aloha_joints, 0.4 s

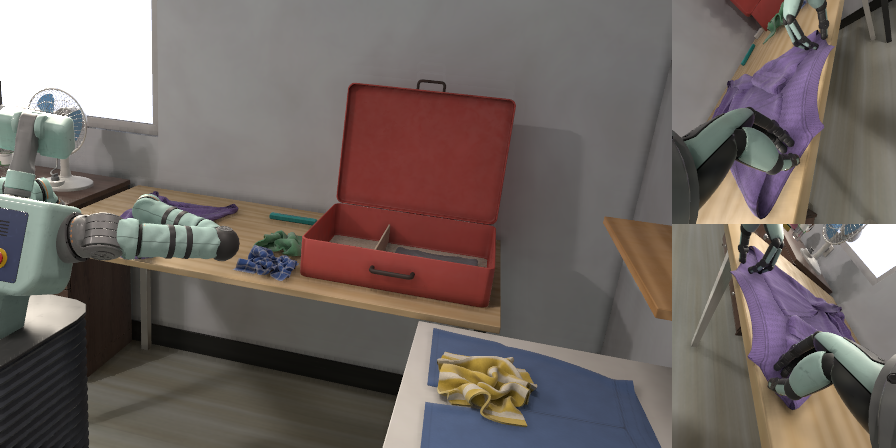R joints 72 71 -46 136 85 -81 65, 477 -122 14, 1 0 -100, 76 65 1, 11, tips 13 27 104, 18 51 106, 3 51 105. L joints 83 70 -58 137 81 -79 73, 473 100 14, 0 0 -100, -77 64 0, 11, tips 12 -28 105, 18 -51 105, 3 -51 105. Torso joints 86. Base. Camera -1121 -1122 748, 93 22 -31, 26 -96 8
[1.450, 1.223, -1.020, 2.388, 1.416, -1.379, 1.281, 0.13, 0.012, -0.028, 0.105, 0.018, -0.051, 0.105, 0.003, -0.051, 0.105, 1.261, 1.240, -0.810, 2.380, 1.475, -1.414, 1.138, 0.14, 0.013, 0.027, 0.104, 0.018, 0.051, 0.106, 0.003, 0.051, 0.105, 0.086, 0.000, 0.000, 0.000]

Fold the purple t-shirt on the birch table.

[1.495, 1.239, -1.004, 2.381, 1.488, -1.390, 1.271, 0.15, 0.012, -0.027, 0.105, 0.018, -0.052, 0.105, 0.003, -0.052, 0.106, 1.308, 1.254, -0.799, 2.370, 1.544, -1.429, 1.136, 0.15, 0.013, 0.027, 0.104, 0.018, 0.052, 0.105, 0.003, 0.052, 0.105, 0.086, 0.000, 0.000, 0.000]
